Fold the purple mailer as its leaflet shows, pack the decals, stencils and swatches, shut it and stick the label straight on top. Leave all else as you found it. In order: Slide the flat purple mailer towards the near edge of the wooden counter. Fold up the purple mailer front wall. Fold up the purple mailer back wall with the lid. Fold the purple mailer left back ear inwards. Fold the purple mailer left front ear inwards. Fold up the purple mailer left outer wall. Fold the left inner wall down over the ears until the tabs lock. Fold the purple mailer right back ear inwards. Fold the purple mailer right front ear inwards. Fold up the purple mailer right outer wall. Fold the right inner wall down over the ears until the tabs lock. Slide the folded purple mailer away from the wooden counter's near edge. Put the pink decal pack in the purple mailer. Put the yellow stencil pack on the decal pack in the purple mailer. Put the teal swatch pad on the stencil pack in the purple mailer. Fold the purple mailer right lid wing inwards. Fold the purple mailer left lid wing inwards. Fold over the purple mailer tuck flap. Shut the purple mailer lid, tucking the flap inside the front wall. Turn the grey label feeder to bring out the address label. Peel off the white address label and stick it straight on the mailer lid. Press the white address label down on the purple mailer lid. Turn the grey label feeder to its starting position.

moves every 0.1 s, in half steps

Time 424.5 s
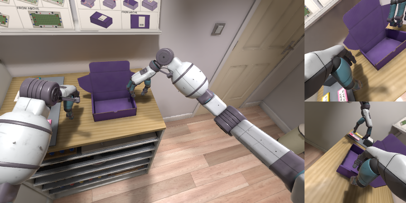C548 R503654402496600499404496472032t522533653i531586655m506585656e615642356 L429654367500600500510500401074t521489653i530395654m506395654e429625229

R504480487m500498498
hold
L499506503500500500500
hold
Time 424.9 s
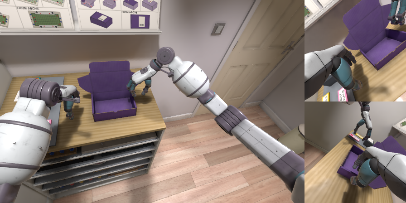C548 R503653402497600499404497472031t522533653i530584655m506584654e616641357 L429654367500600500510500401074t521489653i530395654m506395654e429625229

hold
hold
L499500498
L499502498
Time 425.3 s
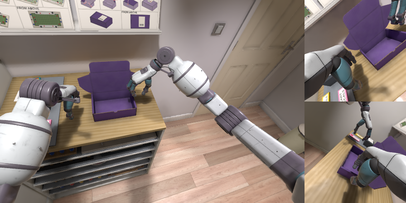C548 R503653401497600499404496472031t522533653i530584655m506584654e615641357 L429653366500600500510500401074t521489653i530395654m506395654e429625229

hold
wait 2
R499500498
L501500497
R500502496 L499502494e496494491 B502500499
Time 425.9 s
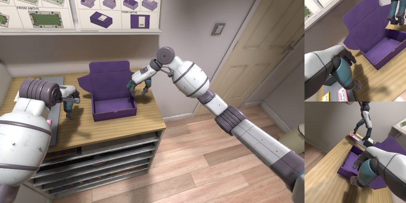C548 R503653401497600499404496472031t522533653i530584655m506584654e615641357 L429654366500600500510500401074t521489653i530395654m506395654e429625228

R500502491 L499502489500498500500 B504500498
R497502490 L498502487 B505500497
R496502488500498500500 L499502485 B506500497
R496502484 L499502480 B507500497
